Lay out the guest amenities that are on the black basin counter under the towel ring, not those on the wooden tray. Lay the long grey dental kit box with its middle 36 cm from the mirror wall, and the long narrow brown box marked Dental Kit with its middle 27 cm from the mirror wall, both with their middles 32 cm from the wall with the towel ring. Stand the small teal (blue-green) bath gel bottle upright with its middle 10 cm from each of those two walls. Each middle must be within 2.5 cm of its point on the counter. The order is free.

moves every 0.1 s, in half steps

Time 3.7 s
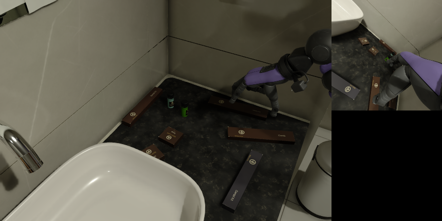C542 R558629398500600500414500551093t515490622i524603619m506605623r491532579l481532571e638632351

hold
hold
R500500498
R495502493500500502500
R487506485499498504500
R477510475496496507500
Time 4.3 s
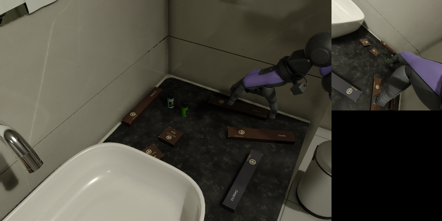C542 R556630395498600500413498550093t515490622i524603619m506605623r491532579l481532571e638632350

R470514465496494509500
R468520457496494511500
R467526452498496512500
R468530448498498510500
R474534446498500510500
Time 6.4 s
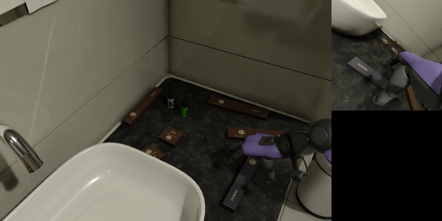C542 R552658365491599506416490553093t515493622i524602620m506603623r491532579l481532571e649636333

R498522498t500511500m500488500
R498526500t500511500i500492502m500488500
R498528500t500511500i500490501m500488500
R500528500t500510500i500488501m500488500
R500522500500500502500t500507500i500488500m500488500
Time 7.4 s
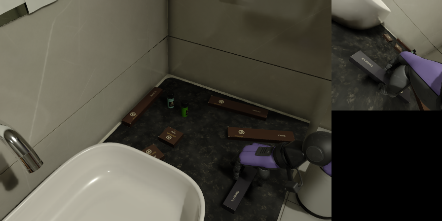C542 R552667365491599506416489553033t515520622i524568623m506568623r491532579l481532571e656637333

Rt500505500
Rt500503499i499496499m500497499r500499499l501500499
Rt501507498i499494499m500495498r500499496l501500497
Rt501511496i499492498m500493497l502499496
Ri499494499m500495498r500499496l502499496
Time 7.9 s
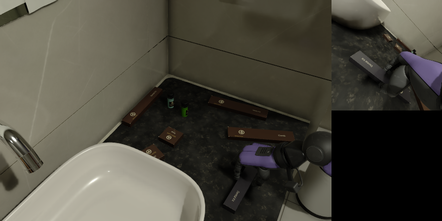C542 R552667365491599506416489553030t515521622i524566623m506566623r491531576l482532568e656637333

R500498500t501514497i499492499m500493498r500499496l502500496
R500486500r500499496l501499496
R498474502r500499496l501499496
R493472505r500499496l501499496
R491476506t501514497r500499496l501500496
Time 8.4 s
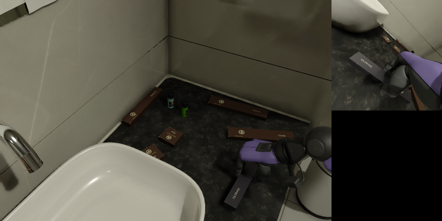C542 R551663365491599506416489553029t515521622i523564623m506564623r492529571l483530561e653637333

R495486505r500499496
Rr500499496l500500498
Rr500500496l500501498
hold
R498500502
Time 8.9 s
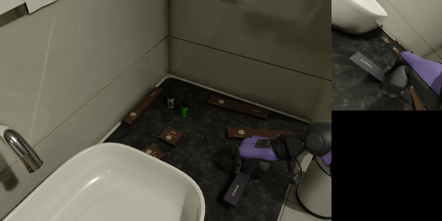C542 R550661366491599506416489553029t515521622i523564623m506564623r492529566l483531557e651637333

R485500511t502514497r500500497
R468502524500498500500
R447502540500496500500
R435506550500494500500
R440514545
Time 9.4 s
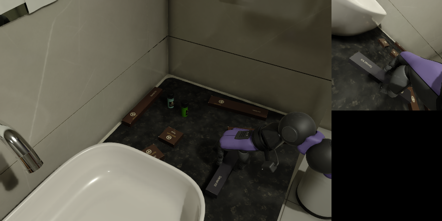C542 R538662375492599506414490550029t515520622i523564623m506564623r492528564l483531556e644635336

R457524532498496502500
R478526516
R493522507
R500514498
hold
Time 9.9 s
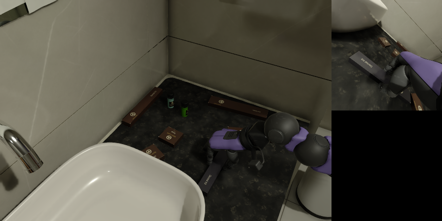C542 R534667379491599505414490549029t515520622i523564623m506564623r492528564l483531556e641634339

hold
Rt501511498i500495499m500496499
R500500500t500504500i500498500m500499500r500500499
Rt500499500i500501500m500501500r500501500
R500496500t500498500i499502500m500502500r499500500
R500484500t500497499i500504500m500503499r500500499
R497468505502500500500t500496500i500504500m500504500r500500499
R486458530502498500500t500490500i500513500m500514500r500500503l500500506
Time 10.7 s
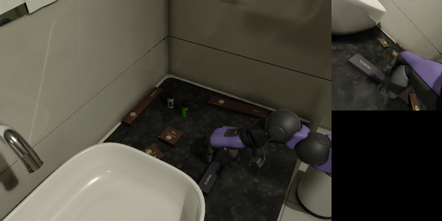C542 R534664379491599505414489549037t515517622i524569624m507568622r492529565l483531556e640634339

R473456554502496502500t500489500i500516499m500518500l500499508
R464458574501496504500t500494500i500515499r499502509l500500506
R461464580501496504500t500499500i500508499l500501508
R460466584501496504500r499502506l500502507
R458466583501496504500r500501503
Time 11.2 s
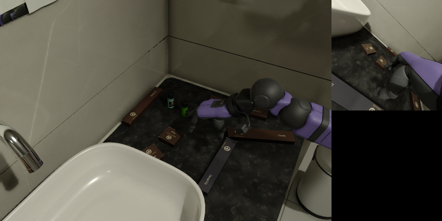C542 R525653398488599506412486546063t515508622i524586623m507586623r491531575l482531567e630629350

R460468584501496504500r500501502
R460468586501496506500r500500501l500501502
R460472586503494507500
R458480585503494505500l500500502
R458492587501496504500
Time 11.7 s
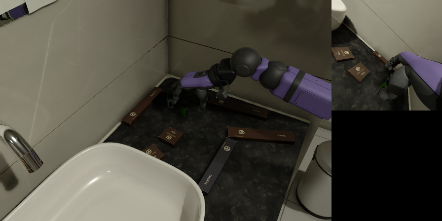C542 R513645421484598508411482541063t515508622i524586623m507586623r491531578l482532570e618617367

R460502588501496504500
R463512582503496505500
R465520572503496505500
R475518554
R484512538502498502500
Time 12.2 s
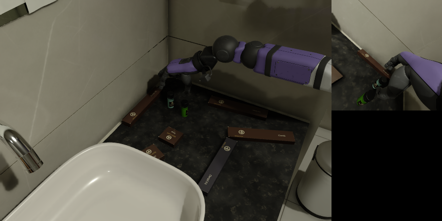C542 R503648442480598508410479538063t515508622i524586623m507586623r491531578l482532570e607597383

R492508517
R497504505
hold
hold
hold
R500498500
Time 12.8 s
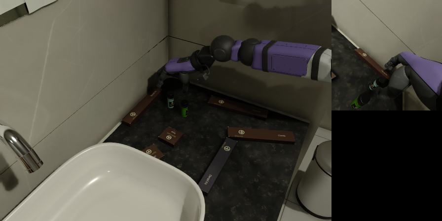C542 R502649444480598508410478537063t515508622i524586623m507586623r491531578l482532570e605592385

Re502512498
Re502522498
Re504526499
Re502528498
Re502532498
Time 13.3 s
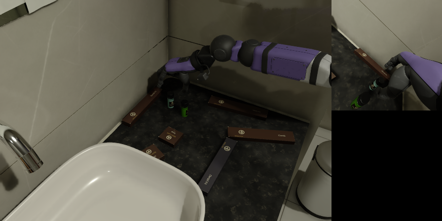C542 R502649444480598508410478537063t515508622i524586623m507586623r491531578l482532570e606597385

Re502536498
R498498500e502538500
Re502538502
Re502538502
Re501538504
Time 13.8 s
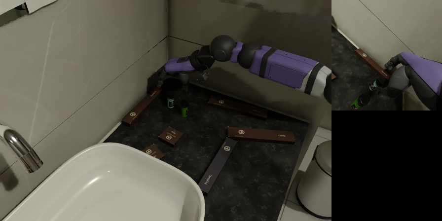C542 R502649444480598509410478537063t515508622i524586623m507586623r491531578l482532570e606608385

Re499538504
Re499536506
R500498502e499532506
Re496530507
Re496528507
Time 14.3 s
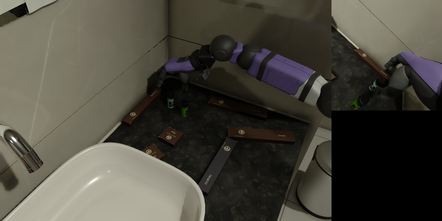C542 R502649444480598509410478537063t515508622i524586623m507586623r491531578l482532570e606617386

R500502500e497526505
Re497522505
Re497520505
Re499516506
Re499512504
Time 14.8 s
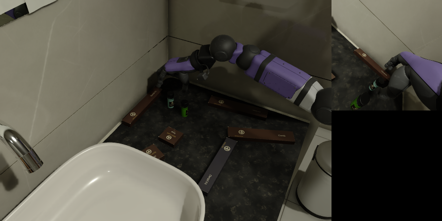C542 R502649444480598509410478537063t515508622i524586623m507586623r491531578l482532570e605624387

R498502500
Re500506502
hold
hold
hold
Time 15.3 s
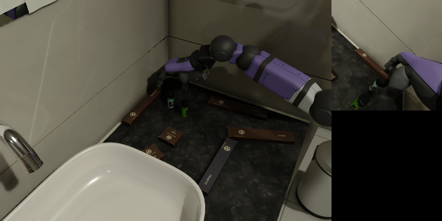C542 R502649444480598509410478537063t515508622i524586623m507586623r491531578l482532570e604625388

hold
hold
R500502500498494498500
R500502500499488496500
R499502504497480493500
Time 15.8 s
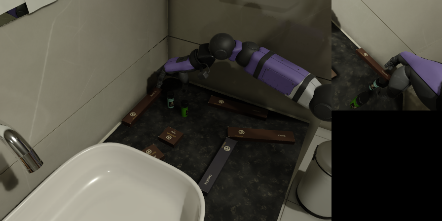C542 R502649444481598507407480532063t515508622i524586623m507586623r491531578l482532570e604622390

R498506500496476491500
R500502502497478493500
R500502500497484495500
R502502498499492496500
hold
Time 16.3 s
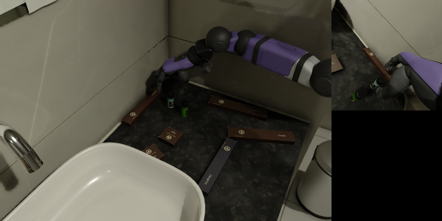C542 R502650444486599503403486518063t515508622i524586623m507586623r491531578l482532570e602607396

R500502498
hold
R500502502t500505500i500495500m500496500
R504512503t500513500i500488500m500488500
R505526503i500488500m500488500
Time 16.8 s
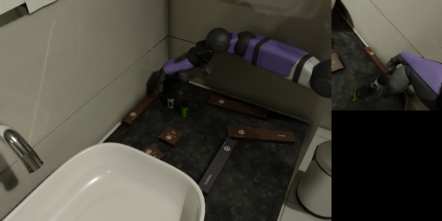C542 R503652445486599503403486518047t515516622i524578623m507578623r491531578l482532570e602608396

R505538503i500489500m500488500
R504544501i500488500m500489500
R502540500t500503499i500488499m500489500
R500530500t500504500i500493500m500490500
R500516500t500509500i500495499m500495500
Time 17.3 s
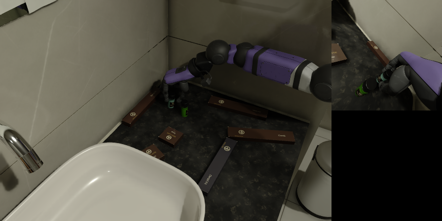C542 R503661445487599502403486518023t515524622i524563623m507562623r491531578l482532570e603611395

Rt500511500i500497500m500497500
Rt500502499i500499500
Rt501504498i499497500m499495499r500499497l501500499
Rt501508497i499494499m499492498r500499496l501499496
Rt501510497r500499496l502499496
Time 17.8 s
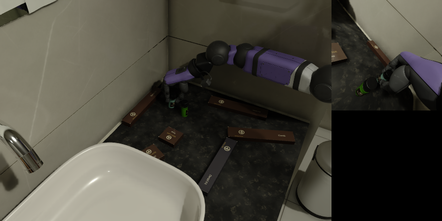C542 R503662445486599503403486518014t515529622i523559622m506558623r491531576l482531568e603611395

Rt501512497i499494499m500494498r500499496l502499496
R500496500m500494498r500499496l502500496
R500486502r500499496l501499496
R499476504r500499496l501499496
R502472509i500495499r500499496l500499496
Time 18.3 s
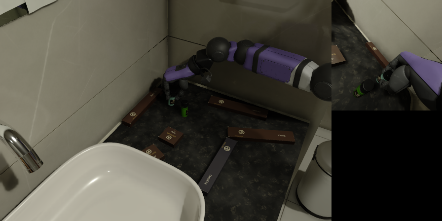C542 R503658445486599503403486518014t515529622i523559622m506558623r492529571l484530561e603610395

R504476509r500499496
R505486505t500512496r500499496l500501498
R502494502r500500496
R500500500
Rm500493497r500500497l500501499
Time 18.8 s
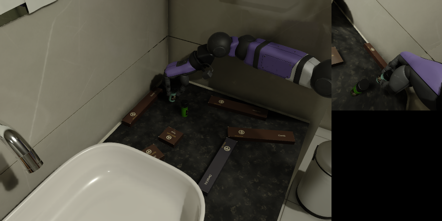C542 R504655447486599503403486518014t515530622i524558622m506558623r492529567l483531558e603608396

hold
Rt501512496r500500497
R501500504500504500500
R504500509500508500500
R507502516500512498500
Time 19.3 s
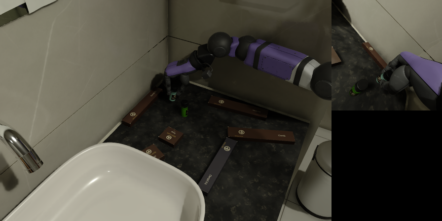C542 R505655448487599503403486522014t515529622i524558622m507558623r492528565l483531556e604610396

R509502524502518498500
R509502526502518498500
R508502520500514498500
R505500513500508498500
hold
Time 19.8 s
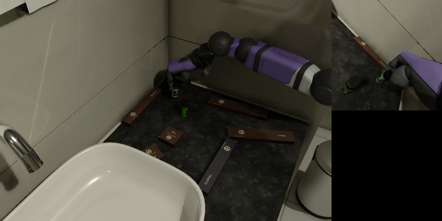C542 R507656453489599505407488534014t515529622i524558622m507558623r492528565l483531556e604613395

hold
Rt502512497r500500498
R500500502
hold
hold
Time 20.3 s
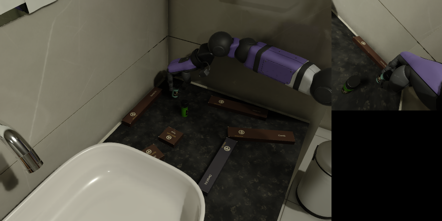C542 R507656453489599505407488533014t515529622i524558622m507558623r492528564l483531556e604613395

R500500500
Rt502511497i499496499e499494496
Rt501510497i499497499e499486496
Re499478496
Re499476496
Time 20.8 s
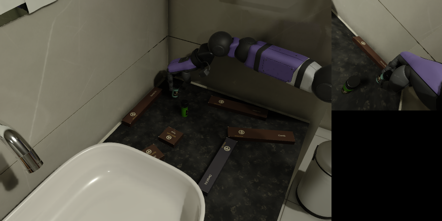C542 R507656453489599505407488534014t516529622i524558622m507557623r492528564l483531556e604610394

Rt501512496e499478496
R500500500e499484496
Rt501513496i499496499m499492496e498492498
hold
Rt501512496
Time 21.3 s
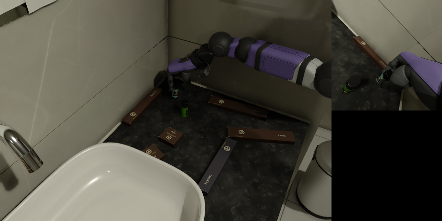C542 R507656453489599505407488534013t516529622i524559622m506557623r492528564l483531556e604607394

hold
hold
R503500507500506498500
R507500516502512498500
R509500524502518498500
